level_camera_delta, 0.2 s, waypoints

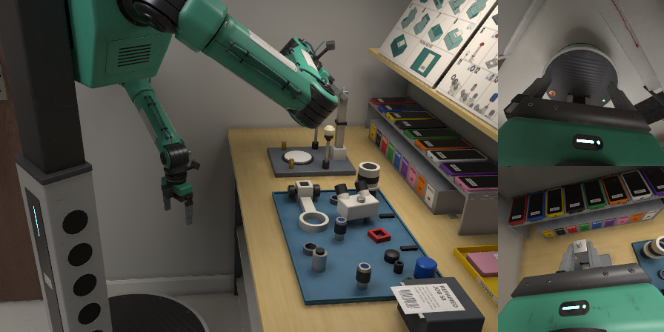R 301 460 1497, 77 63 6, 9 -1 -100, 24. L -221 842 1400, 0 100 0, 68 0 -73, 110. Base. Camera 1494, 1 43 90, 100 -2 0

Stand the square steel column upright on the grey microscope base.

R499504499500500500476 L500500500500500500500 B500500500
